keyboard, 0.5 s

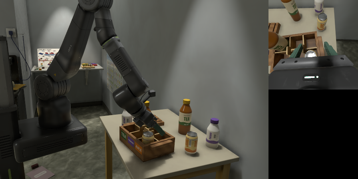R 103 397 854, 60 74 31, 46 0 -89, 77. Base. Camera 525, 1 25 97, 100 -2 0

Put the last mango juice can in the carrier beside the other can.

> d100 r11 w6 k1 e3 j2
